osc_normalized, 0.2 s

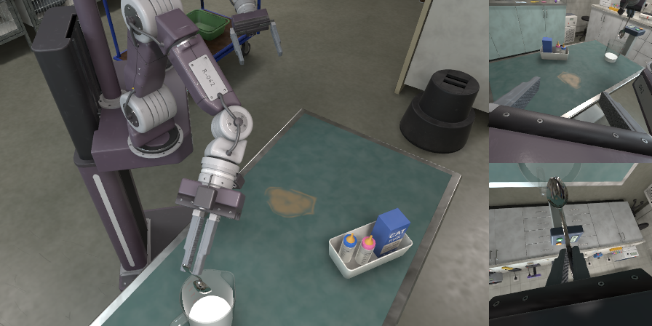R 135 -634 314, -38 -75 -54, 89 -46 1, 10. L 391 56 296, 11 -88 -46, -99 -7 -10, 110. Camera 169 -984 929, 11 68 -72, 99 -16 0

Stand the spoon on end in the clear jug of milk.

[0.005, -0.024, -0.025, 0.014, 0.016, 0.002, 1.00, 0.002, -0.001, -0.001, 0.000, 0.000, 0.000, -1.00]
